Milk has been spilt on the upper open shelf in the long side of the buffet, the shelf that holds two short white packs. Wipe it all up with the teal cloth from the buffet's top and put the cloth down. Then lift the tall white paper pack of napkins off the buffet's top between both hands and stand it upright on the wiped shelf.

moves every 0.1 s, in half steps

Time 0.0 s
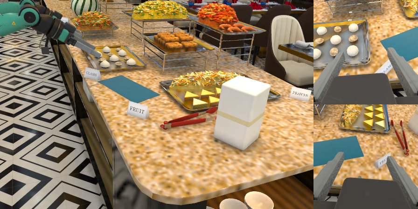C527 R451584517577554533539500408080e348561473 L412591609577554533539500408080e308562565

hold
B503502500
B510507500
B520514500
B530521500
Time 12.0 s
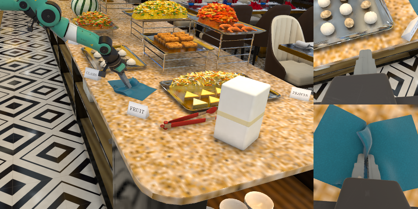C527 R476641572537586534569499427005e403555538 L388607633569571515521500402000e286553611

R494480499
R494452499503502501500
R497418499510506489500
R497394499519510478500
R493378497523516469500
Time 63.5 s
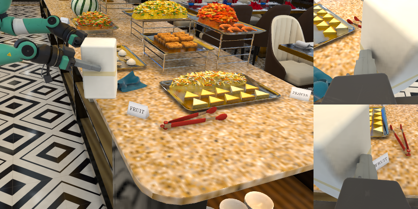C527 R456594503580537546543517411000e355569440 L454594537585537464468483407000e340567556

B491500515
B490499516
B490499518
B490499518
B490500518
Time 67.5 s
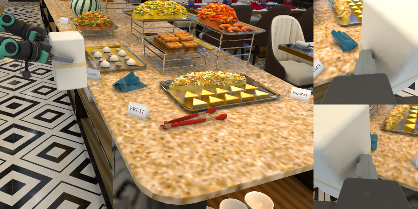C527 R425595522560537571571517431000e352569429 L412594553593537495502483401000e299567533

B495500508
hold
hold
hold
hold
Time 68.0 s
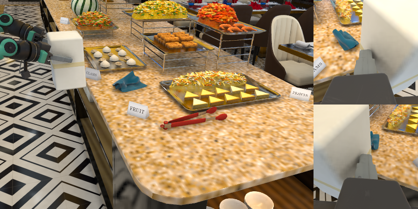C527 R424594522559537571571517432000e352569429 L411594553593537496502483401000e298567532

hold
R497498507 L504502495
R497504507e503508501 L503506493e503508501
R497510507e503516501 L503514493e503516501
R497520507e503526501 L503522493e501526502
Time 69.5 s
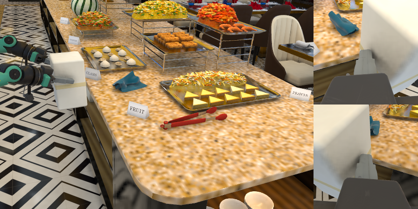C527 R424617522559537571571517432000e352589429 L411617553593537496502483401000e298587532

R497554507e503558501 L502556496e503558501
R497550507e503558501 L504554495e501558502
R497552507e503558501 L503556493e502558503
R497554507e503558501 L503558493e502558503
R497554507e503558501 L503556493e501558502
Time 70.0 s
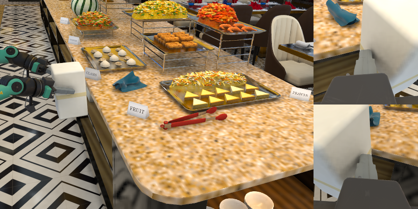C527 R424629522559537571571517432000e352600429 L411628553593537496502483401000e298598532

R497552507e504558502 L503554493e501558502
R497554507e504558502 L504556495e501558502
R498554508e504558502 L504556495e503558501
R498554508e504558502 L504556495e503558501
R500552507e504558502 L503556493e501558502
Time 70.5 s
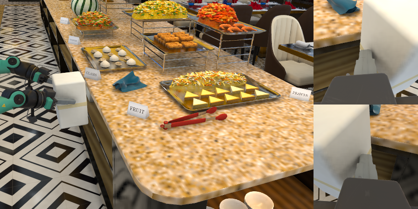C527 R424640522559537571571517432000e352611429 L411640553593537496502483401000e298609532

R499550506e503558501 L503554493e501558502
R499554506e503558501 L503558493e501558502
R497554507e503558501 L504558495e503558501
R497554507e503558501 L504556495e503558501
R497552507e503558501 L504554495e503558501
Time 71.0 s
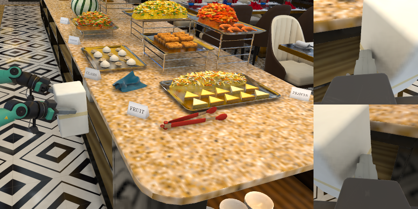C527 R424651522559537571571517432000e352622429 L411651553593537496502483401000e298621532

R497554507e503558501 L503556493e501558502
R497552507e503558501 L501556494e501558502
R497554507e504558502 L501558494e501558502
R497552507e503558501 L503556493e501558502
R498554508e504558502 L504556495e504558502
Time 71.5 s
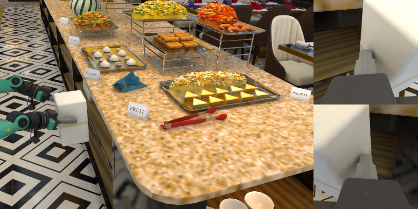C527 R424662522559537571571517432000e352634429 L411662553593537496502483401000e298632532

R498554508e504558502 L504556495e504558502
R498554508e504558502 L504558495e504558502
R497552507e503558501 L503556493e502558503
R499550506e503558501 L503556493e501558502
R499552506e503558501 L503556493e501558502
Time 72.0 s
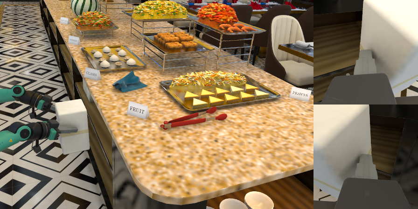C527 R424673522559537571571517432000e352645429 L411673553593537496502483401000e298643532

R499552506e503558501 L503556493e503558501
R497554507e503558501 L504556495e503558501
R497554507e503558501 L504556495e503558501
R497554507e503558501 L504556495e503558501
R498552508e504558502 L504556495e501558502
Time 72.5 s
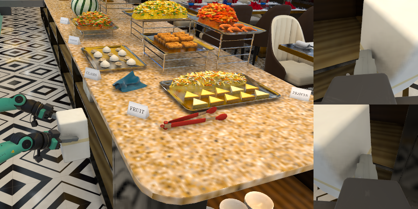C527 R424685522559537571571517432000e352656429 L411684553593537496502483401000e298654532

R498548508e504558502 L503552493e501558502
R498542508e503558501 L503546493e501558502
R497536507e503554501 L503538493e501552502
R497526507e503542501 L503530493e501542502
R497518507e503528501 L504522495e503528501
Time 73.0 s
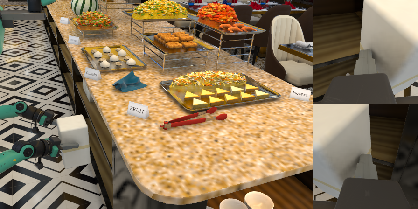C527 R424692522559537571571517432000e352667429 L411692553593537496502483401000e298665532

hold
hold
hold
hold
R521506529 L525508517
R545512552503496501500 L549514540500500500500
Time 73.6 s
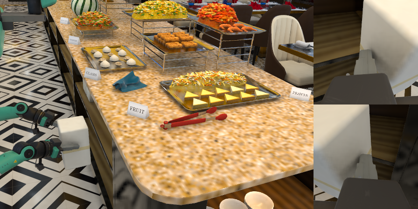C527 R425694523559537571571517432000e352669429 L412694554593537496502483401000e298667532

R573518579504494502500 L578520566
R590518594506494501500 L595522581501498502500
R596516600506494501500 L600520588
R594512601503494501500 L598514589501500502500
R594506601503494501500 L596510590500500500500
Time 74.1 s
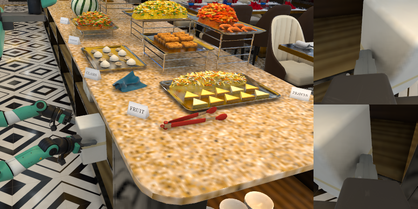C527 R442698541557536574573518434000e364675448 L429698571593538498504485401000e319674539

R593502600503494501500 L596506590500500500500
R593500600 L596504590500498500500
R590500599 L597502587
R590500599501496502500 L597502587
R590500599 L595502588500500500500
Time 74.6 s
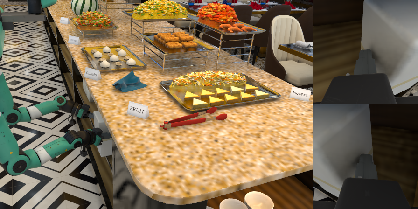C527 R461699559555536575574519436000e382674467 L447699590593538500506485401000e339675553

R589500597501494502500 L594502587501500502500
R586500592 L588502581
R567508574503496501500 L572510563
R547518551 L550520541500500500500
R524526530 L530528521
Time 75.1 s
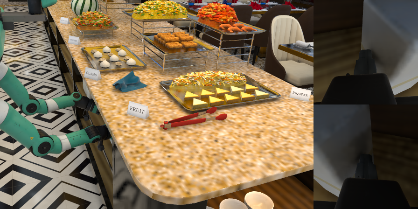C527 R475701574554535577576520438000e399664483 L462701605592538501507486401000e356668567

R511528514 L516530506
R504520507 L509522499
hold
hold
L501502494
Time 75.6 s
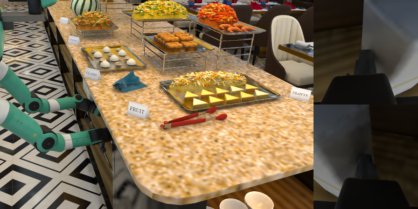C527 R476704574554535577576520438000e402661486 L463704606592538501507486401000e359667569

R498500504 L501502494
hold
hold
hold
R503498486 L494500509
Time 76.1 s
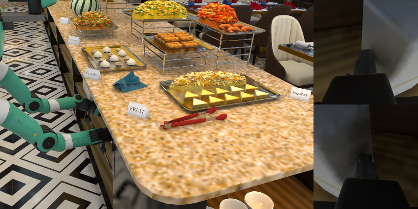C527 R477705575554535577576520438000e403661487 L463704606592538501507486401000e359667569

R503498467500498500510 L484500523500500500510
R485498448497502499507 L459498522500496500506
R459498433494506499509 L433498507503490501509
R426498422491512497500 L402498480503486501500
R404496410490516495510 L378498462504482502508
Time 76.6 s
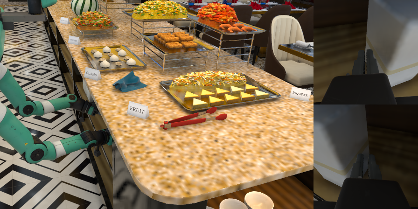C527 R472704565555537575575518436008e395668478 L454704608592539505511487401002e352670565

R395494401487518494500 L366496451504478502500
R398490394488518496522 L364494445504478502521
R408490383488516500500 L368492435503478505500
R419492374489514502532 L373492425501480509535
R427494369489512505500 L381494415500482512500
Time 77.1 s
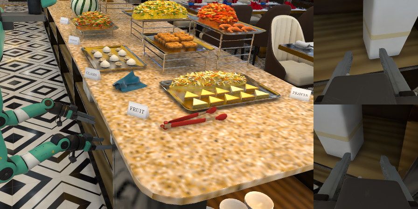C527 R453703544564542565567511427055e373676458 L428703596589542519525489404049e328676544

R434496369488510508525 L386494409499484513531
R441496383490510507500 L401494416499486513500
R451496403492508505500 L417494430499488510500
R467498438 L447496455500492507500
R484500468497502502500 L473498477
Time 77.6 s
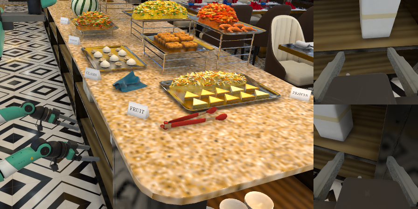C527 R442702521566549557562509422080e358674443 L408702580583549527536491407080e307670531

hold
R502500499
hold
hold
hold
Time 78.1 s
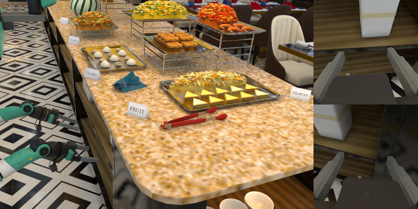C527 R441702520566549557562509422080e357673442 L408702579583549527536491407080e305669531

hold
hold
hold
hold
hold
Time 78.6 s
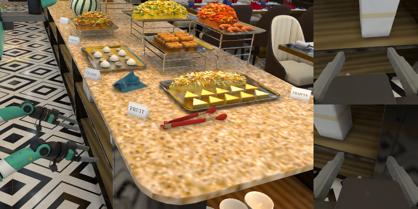C527 R441702520566549557562508422080e357673442 L408702579583549527536491407080e305669531

hold
hold
hold
hold
hold
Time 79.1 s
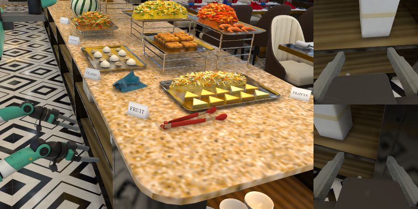C527 R441702520566549557562508422080e357673442 L408702579583549527536491407080e305669531

done
